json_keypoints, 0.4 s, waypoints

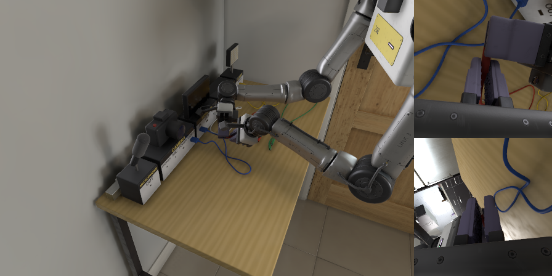R 510 18 864, -4 88 -48, 3 -48 -88, 8. L 465 22 859, 52 -39 -76, 4 -87 48, 9. Base. Camera 413 824 1493, 15 -77 -62, -98 -17 -2
{"right": {"points": [515.5, -87.0, 921.5, 510.0, 25.0, 876.6, 510.7, 11.5, 851.7]}, "left": {"points": [403.2, 69.4, 949.7, 466.0, 9.2, 865.7, 464.8, 35.0, 851.5]}, "base": [0.0, 0.0, 0.000]}

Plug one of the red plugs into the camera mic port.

{"right": {"points": [515.5, -87.1, 921.2, 509.8, 30.3, 886.2, 511.1, 6.4, 842.0]}, "left": {"points": [403.5, 69.7, 949.8, 466.2, 13.6, 863.6, 465.3, 31.5, 853.7]}}
